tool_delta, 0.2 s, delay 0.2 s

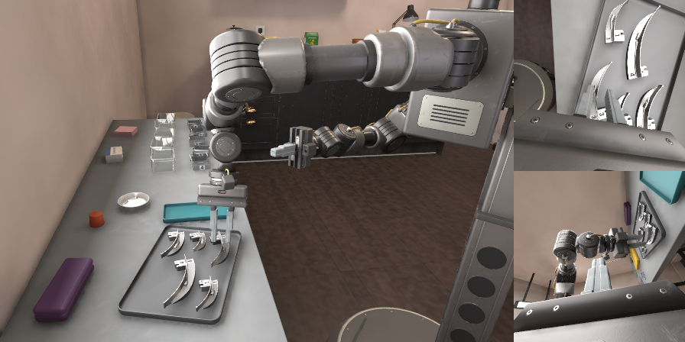R 63 367 930, -75 -8 -65, 0 99 -13, 0. L -67 503 731, -2 92 -39, -100 0 5, 22. Camera 553, 1 41 91, 100 -3 0

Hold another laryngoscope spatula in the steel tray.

R500500500 L495591483496503510503
